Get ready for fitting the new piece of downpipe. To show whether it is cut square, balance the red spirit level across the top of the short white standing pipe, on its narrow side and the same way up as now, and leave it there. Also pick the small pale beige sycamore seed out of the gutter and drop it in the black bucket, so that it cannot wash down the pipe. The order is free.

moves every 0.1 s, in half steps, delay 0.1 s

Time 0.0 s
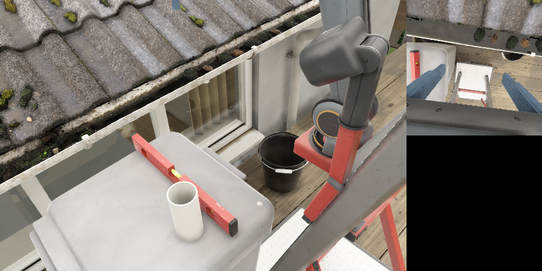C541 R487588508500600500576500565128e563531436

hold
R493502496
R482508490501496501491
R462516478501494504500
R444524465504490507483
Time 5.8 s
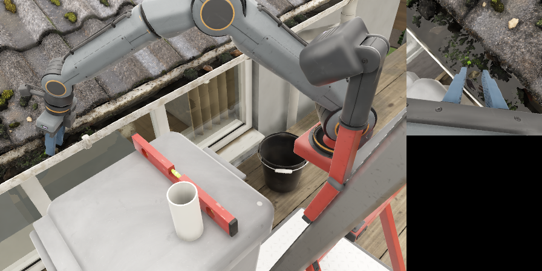C541 R373661435455589509520500598035e503561424

R497510500
R497508500
R497508500
R497506500
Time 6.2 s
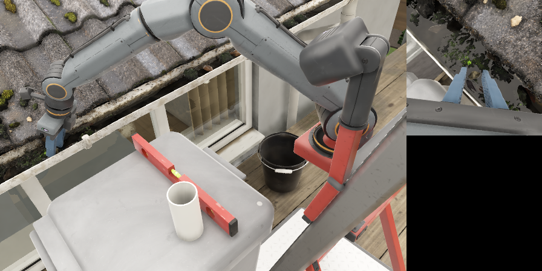C541 R372663435455589509520500598035e502562424

R496506501
R500500500
hold
hold
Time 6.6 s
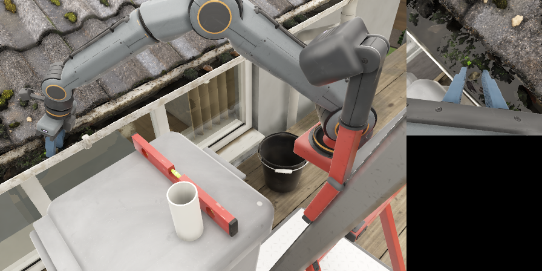C541 R372663435456589509520500598035e502562424

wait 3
R500500500500500500497
hold
hold
R499500501500500500497
R500500500500500500497
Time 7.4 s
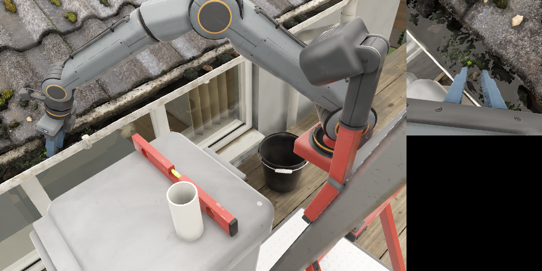C541 R372663435455589509520500598032e502562424

R500500500500500500497
R500500500500500500497
R500500500500500500497
R500500500500500500497
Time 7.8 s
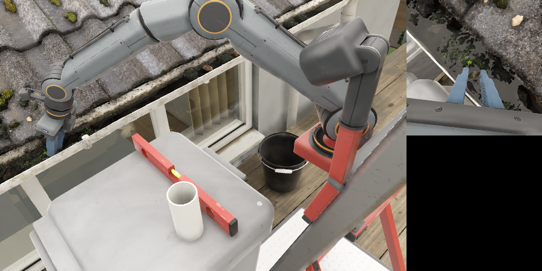C541 R372663435456589509520500598026e502562424

hold
R500500500500500500497
hold
R500502500500500500497
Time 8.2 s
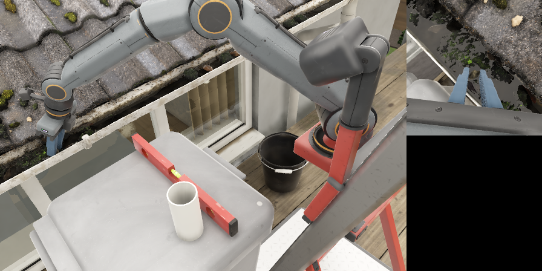C541 R372663435456589510520500598023e502562424

R499502501500500500497
R499502501500500500497
hold
R500502500500500500497
R500500500
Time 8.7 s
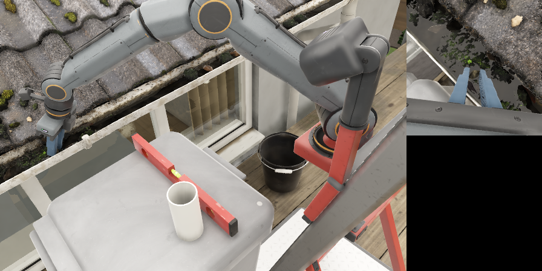C541 R372663435455589510521500598022e502562424

R500490500
R500478500500500500497
R503462500500500500497
R506454500500500500497
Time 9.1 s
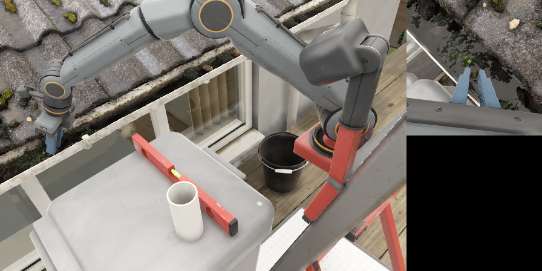C541 R372660435456589510521499598018e503562424

R507456502500500500497
R507472502499500499497
R504488502499500499497
R500498500500500500497
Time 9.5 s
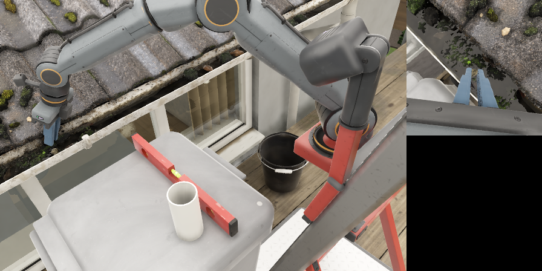C541 R374653435456589509521500598012e505559424

R500500500500500500497
hold
R501500501500500500497
hold
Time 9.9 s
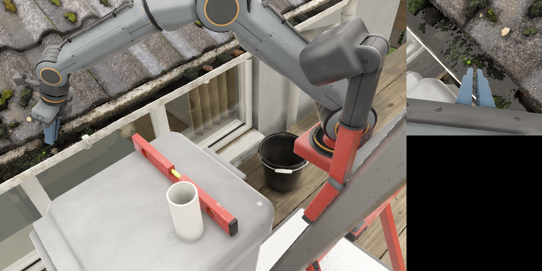C541 R374653435456589509521500598000e506559424

R500500500500500500510
R497504500500504500500
R496512501500508500525
R496520501500510500500
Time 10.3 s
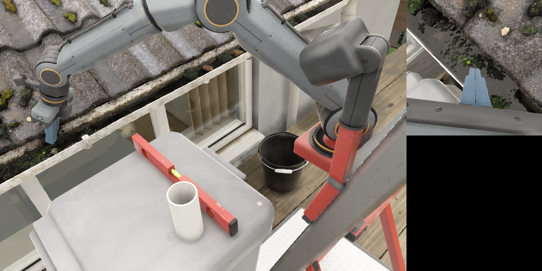C541 R373653435456589510522500597002e505559424

R496522501500512500521
R496518501500512500500
R496516501500512500500
hold
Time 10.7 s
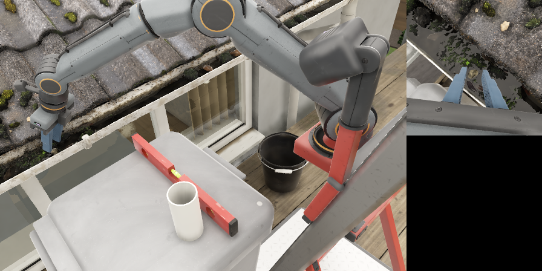C541 R372657435457589514530500595034e503561423

R499504499
hold
hold
R500500500
R500504500
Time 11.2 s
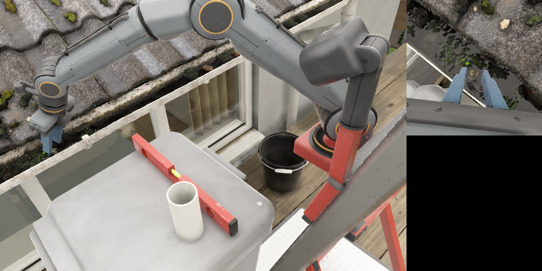C541 R372658435457589515532500595034e502562422

R500508500
R500512500
R500512500
R500512500
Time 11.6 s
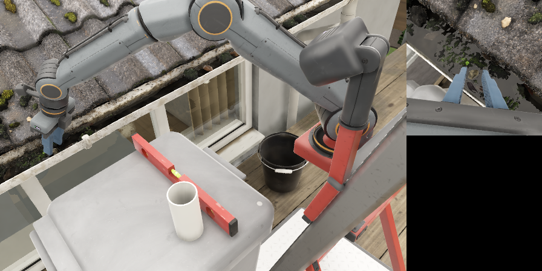C541 R372660435457589515532500595034e502562422

R500510500
R499510499
R497508500
R496508501
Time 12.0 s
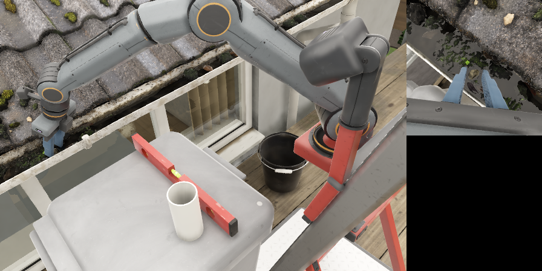C541 R372662435457589515532500595034e501563422

R496508501
R497508500
R500500500
R499500501
hold
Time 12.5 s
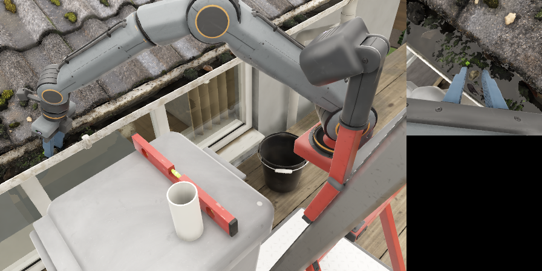C541 R371663435457589515532500595034e500564423

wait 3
R500500500500500500496
hold
R497500500
R497500500500500500496
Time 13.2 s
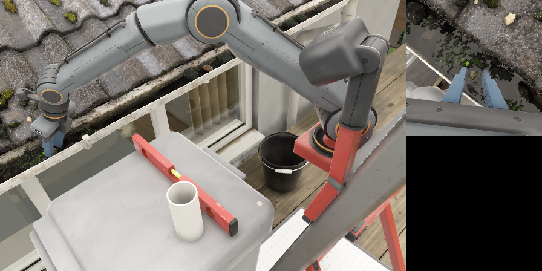C541 R371663435457589515532500595032e500564423

R500500500
R501500501501500501496
hold
R500500500500500500496
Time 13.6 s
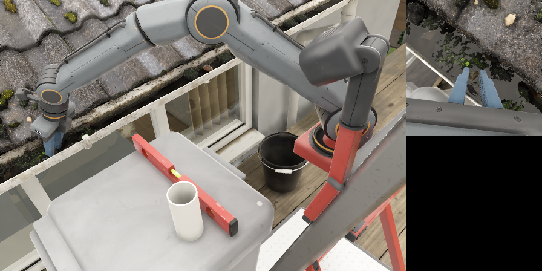C541 R371663436457589515532500595024e500564423

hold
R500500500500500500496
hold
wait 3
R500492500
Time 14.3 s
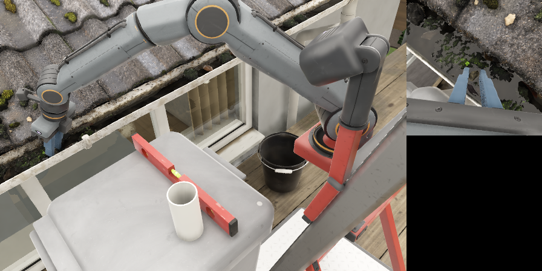C541 R371663436457589515532500595023e500564423

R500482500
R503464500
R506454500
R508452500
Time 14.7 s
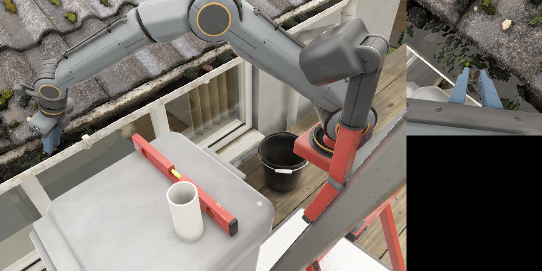C541 R371657435457589515532500595023e502562422

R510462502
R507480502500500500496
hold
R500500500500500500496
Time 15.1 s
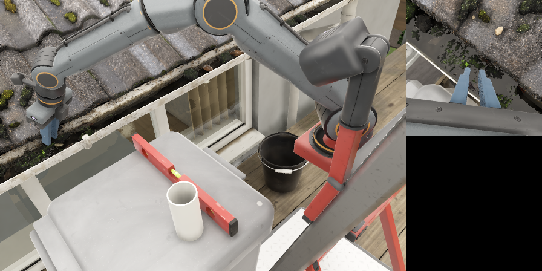C541 R373652436457589515532500595019e504560423

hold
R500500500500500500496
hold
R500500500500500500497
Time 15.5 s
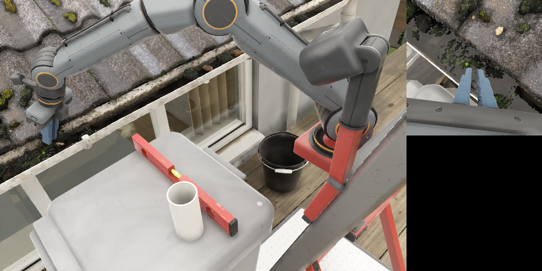C541 R373652436457589515532500595013e504560422

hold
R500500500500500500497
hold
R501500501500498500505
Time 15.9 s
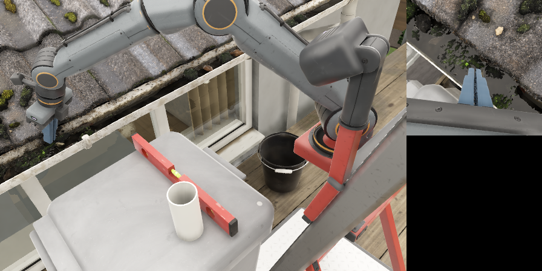C541 R373652436457589515532500595003e504560422

R503502506500496503500
R505504511501494504511
R505506514501490507500
R507508516501488507508
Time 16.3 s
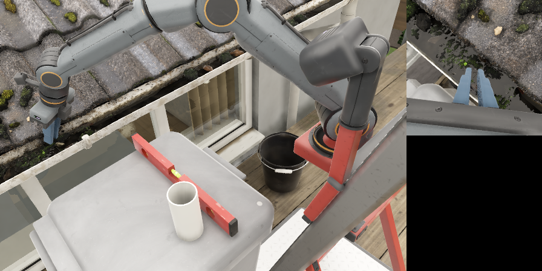C541 R373653437455588514529500596014e505559423

R507508519501490507500
R504506516503490506505
R504508513503490506500
R505506511501492504500
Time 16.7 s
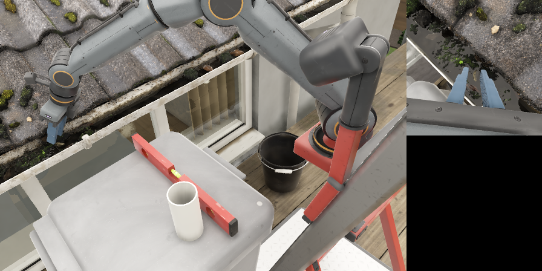C541 R374654440450586511521500598027e508556425

hold
hold
hold
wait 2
R500504500
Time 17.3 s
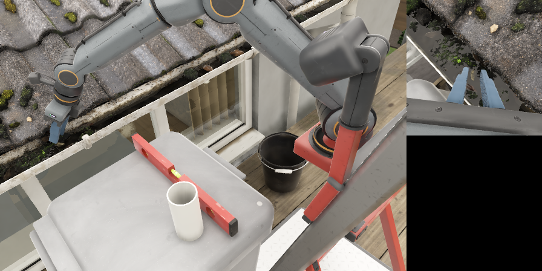C541 R375655441448585510519500598027e509556426

R500508500
R499510501
R499510501
R499510501
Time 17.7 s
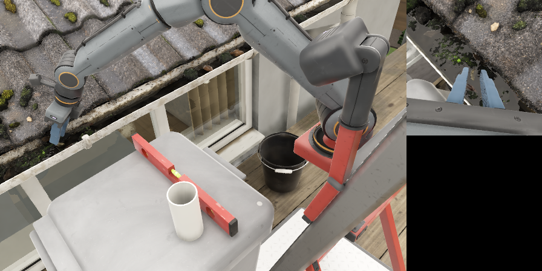C541 R374657442448585510519500598027e508556426

R500512500
R500512500
R499510499
R497510500
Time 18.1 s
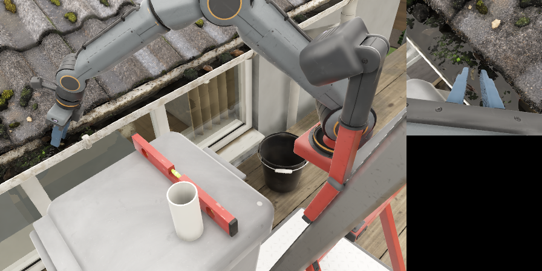C541 R374659442448585510519500598027e508557426

R499510501
R499510501
R500510500
R500510500
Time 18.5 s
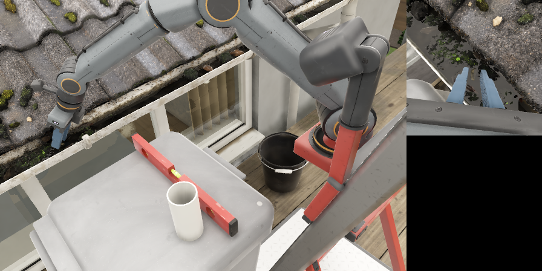C541 R374661442448585510519500598027e507558427

R499508501
R497506500
R500500500
hold
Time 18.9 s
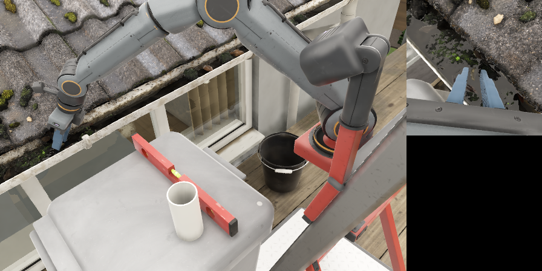C541 R374662442448585510519500598027e506558427

hold
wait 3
R499498501500500500496
hold
R500500500
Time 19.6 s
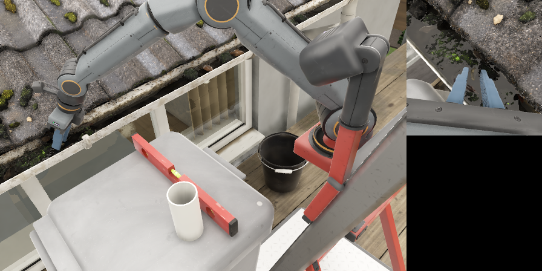C541 R374662442448585510519500598027e506558427

hold
R500500500500500500496
hold
R500500500500500500496
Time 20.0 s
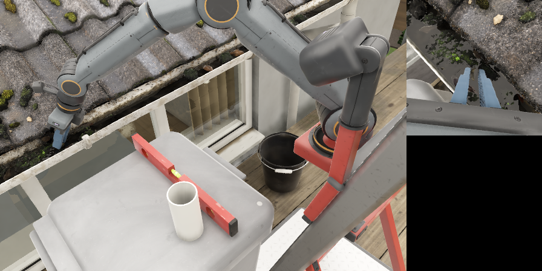C541 R374662442448585510519500598019e506558427

hold
R500500500500500500496
hold
R500500500500500500497
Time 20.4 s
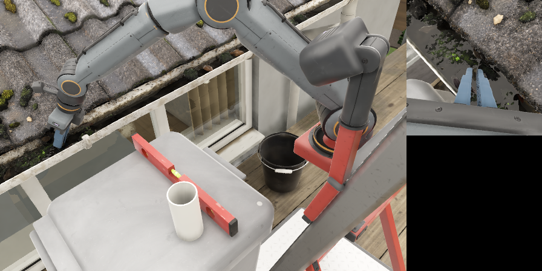C541 R374662442448585510519500598011e506558427

hold
hold
R500498500500500500497
hold
hold
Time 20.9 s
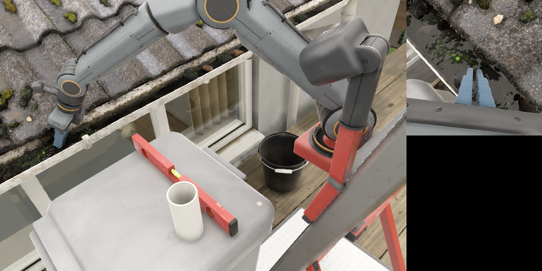C541 R374662442448585510519500598007e506558427

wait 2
R500488500
R500474500
R504460502
R508454500
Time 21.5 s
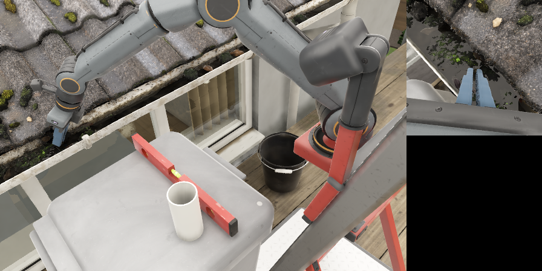C541 R374659442448585510519500598007e507557427

R513458499
R513468499
R508484500
R503494500
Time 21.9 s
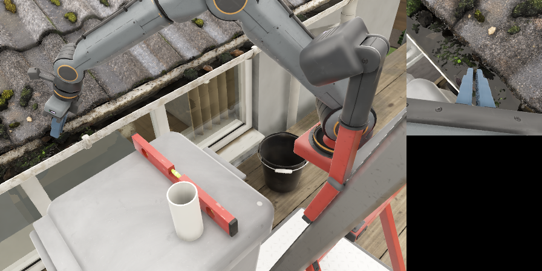C541 R376651442448585510519500598007e511554426

hold
hold
R513492505
R527484511
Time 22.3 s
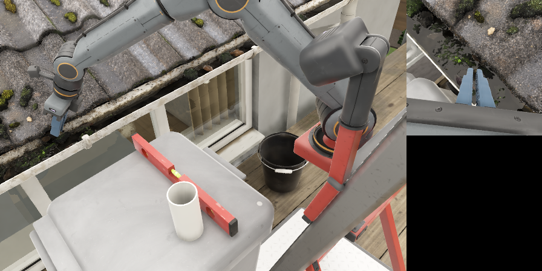C541 R376651442448585510519500598007e511554426

R550472518
R572470526499500499500
R594464532499502496500
R604472534497504491500
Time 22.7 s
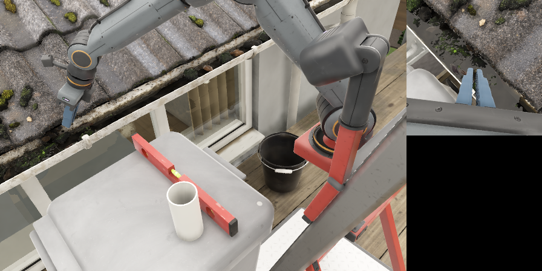C541 R388645446448585510519500598007e520547427

R612484531496506487500
R617496533495508486500
R620506530495510483500
R620512527493510481500
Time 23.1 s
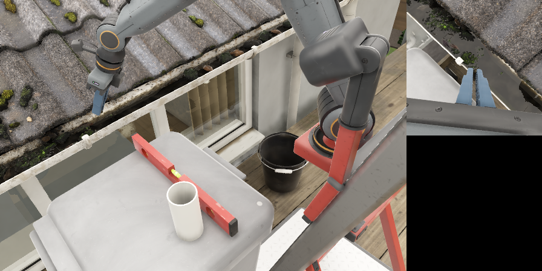C541 R411642453455589510524501597007e536538428

R620518527495510480500
R620518527495512480500
R620520527495512480500
R620520527493512481500
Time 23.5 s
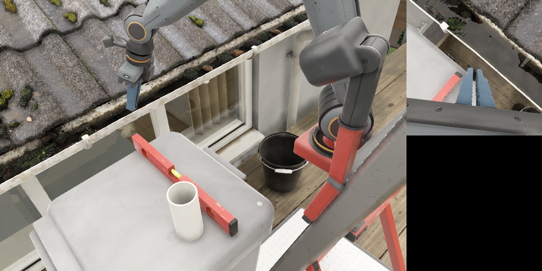C541 R436645459467594509531502595007e549534428

R618524531493512481500
R615526534493514481500
R612530537495516483500
R611534538495518486500
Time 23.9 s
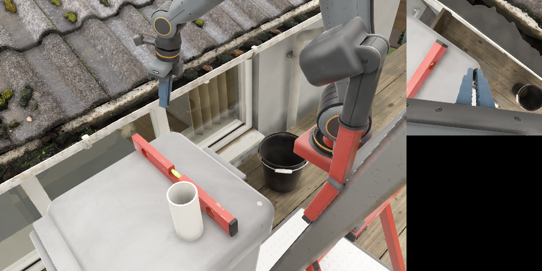C541 R460650465479598507540502592007e560531427

R609538542495518486500
R605542546495518489500
R599546549496520490500
R596550552496522490500
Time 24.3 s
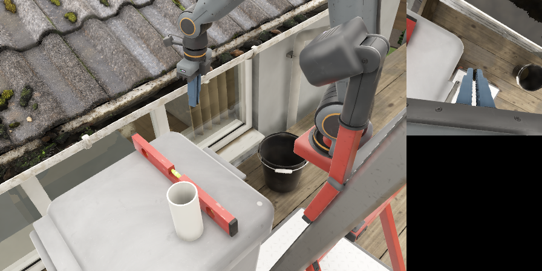C541 R482659474488599505551502586007e566530427

R593552555496524490500
R589556556497524491500
R585560557497526494500
R582564560499526496500
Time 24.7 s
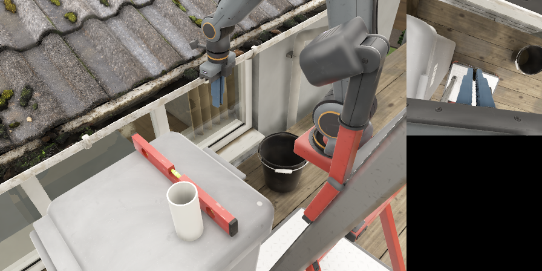C541 R501670485494600503565502576007e566530430

R579564563500526497500
R576566563499526496500
R575568564499526496500
R572572564500526497500
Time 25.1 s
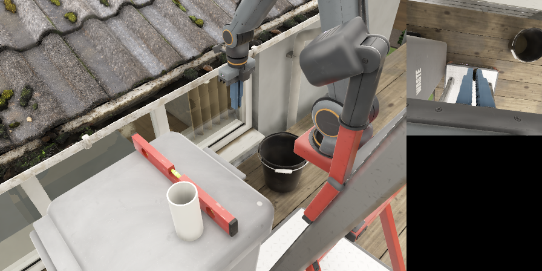C541 R517683498496600502578502562007e563532440

R571572563500524497500
R569574564500524497500
R566576564500522497500
R563580564500522497500
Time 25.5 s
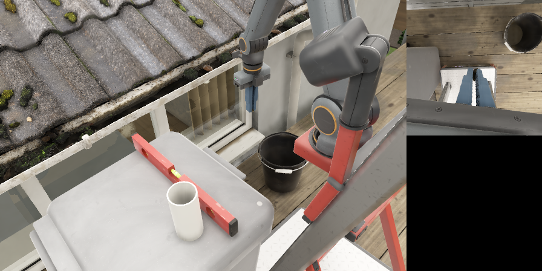C541 R531698511497600501588502548007e559538457

R561582564500520497500
R558584564500520497500
R556586562500518497500
R554588562500516497500
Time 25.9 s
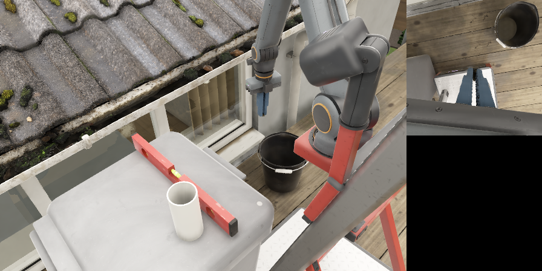C541 R543715524499600500594501535007e559548477

R551588562501516499500
R547590561501514499500
R545592559501512499500
R542594559501512499500
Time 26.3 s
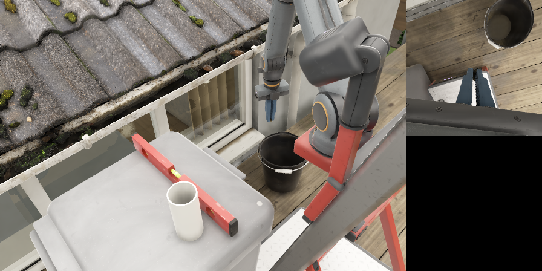C541 R553733536499600499597501525007e562563496

R540594559501512499500
R535596557501510499500
R535596557503508500500
R537596556503510500500
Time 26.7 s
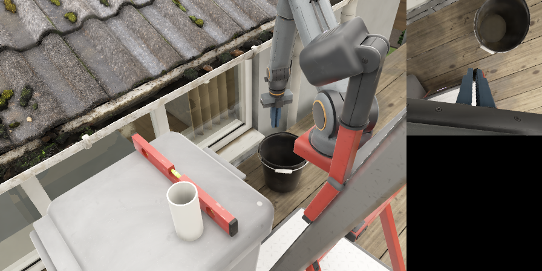C541 R561753549500600499599500517007e566581510

R535596557501510499500
R534596556501508499500
R534596556503508500500
R535596557503510500500
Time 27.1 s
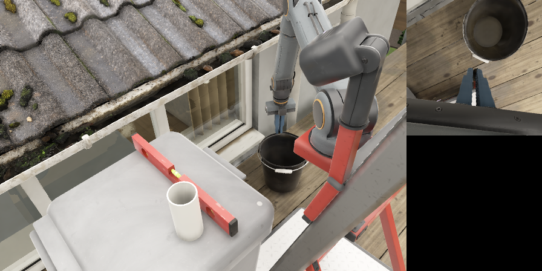C541 R569773560500600499599500511007e571602520

R535596557501510499500
R534596556501508499500
R534596556503508500500
R534596556503508500500
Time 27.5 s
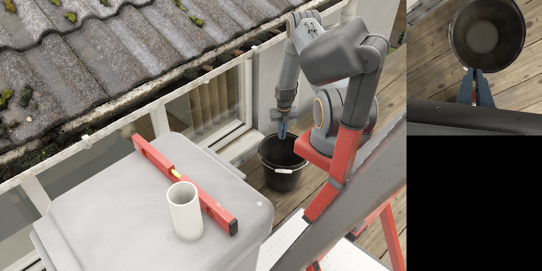C541 R576793572500600499600500504007e576625525

R533588552501508501500
R527578546500508500500
R520556536501506499500
R512538524
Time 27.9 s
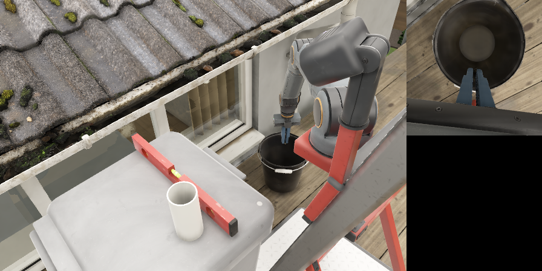C541 R582811582500600499600500498007e581650525

R507516513503502500500
hold
hold
hold
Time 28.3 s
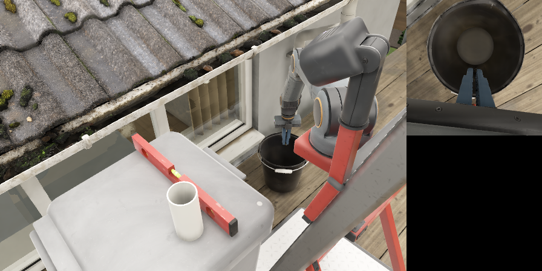C541 R583814584500600500600500497007e582658523

R499500501500500500540
R499500501500500500540
R500500500500500500540
R500500500500500500539
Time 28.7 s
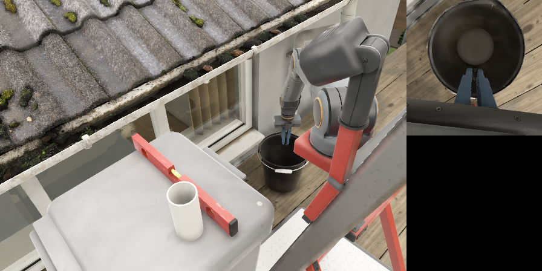C541 R583814585500600500600500497022e582658523

R500500500
hold
hold
hold
